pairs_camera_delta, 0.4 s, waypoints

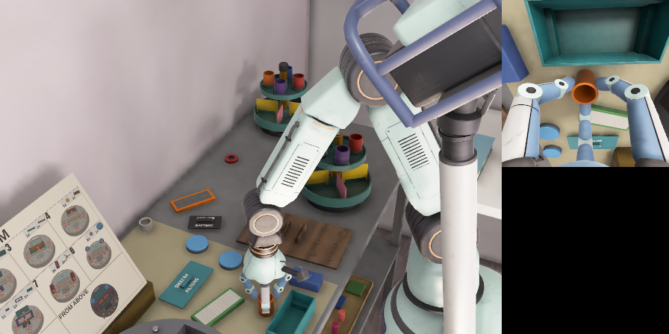R 32 291 1281, 4 81 58, -87 32 -39, 31, tips 0 -24 146, 20 12 146, -20 11 146. Base. Camera 1025, -3 -81 -58

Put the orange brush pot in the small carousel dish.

position x=+2 y=-24 z=-7 rotation rx=-0.2 ry=+0.4 rz=+0.5 grip=-15 thumb thumb_x=+0 thumb_y=+7 thumb_z=-3 index index_x=-11 index_y=-6 index_z=-5 middle middle_x=+10 middle_y=-5 middle_z=-5
